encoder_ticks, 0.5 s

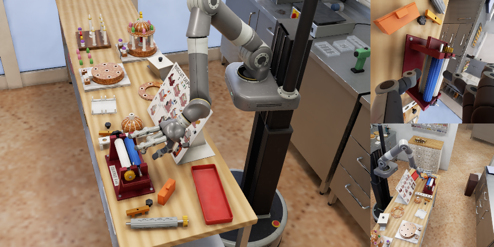R joints -12 40 32 132 57 -56 -25, 537 310 157, 71 20 -68, 61 31 73, 52, tips 0 -39 176, 30 121 160, 0 37 178, -30 124 158. Torso joints 898. Base. Camera 625 1538 1333, -14 -76 -64, -99 13 5
1906,2504,2411,3554,2692,1414,1768,52,0,-39,176,30,121,160,0,37,178,-30,124,158,898,0,0,2048

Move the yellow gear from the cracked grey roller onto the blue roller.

1762,2471,2373,3428,2973,1648,1211,53,0,-39,176,30,125,156,0,37,178,-30,124,157,898,0,0,2048
